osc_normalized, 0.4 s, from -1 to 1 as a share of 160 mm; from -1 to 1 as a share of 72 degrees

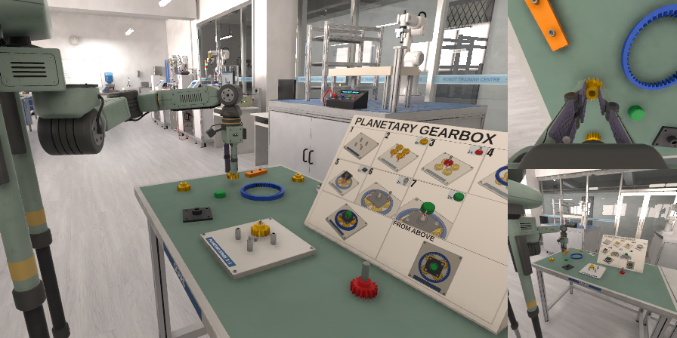R 684 109 58, 0 0 -100, -16 -99 0, 20. Base. Camera 232 -858 354, 47 84 -27, 87 -49 0

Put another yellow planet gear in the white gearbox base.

[-0.092, -0.208, 0.310, 0.000, -0.001, 0.007, 0.83, 0.000, 0.000, 0.000]
